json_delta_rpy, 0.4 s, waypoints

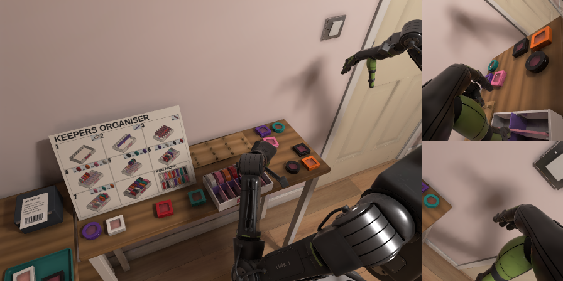R 450 -333 1077, 0 0 -100, 100 0 0, 96, tips 15 -12 123, 21 106 124, 4 106 125, -13 107 122, -28 104 102. L 444 94 873, 33 -20 -92, -32 89 -31, 44, tips 15 -6 125, 15 -87 125, 6 -44 74, -10 -40 66, -21 -39 60. Base. Camera -24 613 1621, 61 -39 -69, -54 -84 -1

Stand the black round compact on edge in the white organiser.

{"right": {"position": {"x": 0.0, "y": -0.1, "z": -0.1}, "rotation": {"roll": 0.0, "pitch": -0.1, "yaw": 0.0}}, "left": {"position": {"x": -22.1, "y": -62.0, "z": -15.4}, "rotation": {"roll": 10.5, "pitch": -15.6, "yaw": -18.5}, "thumb": {"thumb_x": -0.2, "thumb_y": -0.4, "thumb_z": 0.0}, "index": {"index_x": 0.0, "index_y": 0.4, "index_z": 0.0}, "middle": {"middle_x": 0.0, "middle_y": 0.0, "middle_z": -0.4}, "ring": {"ring_x": 0.0, "ring_y": 0.1, "ring_z": -0.2}, "little": {"little_x": 0.2, "little_y": 0.1, "little_z": 0.0}}, "base": {"forward": 0.0, "left": -0.1, "turn_left": 0.0}}
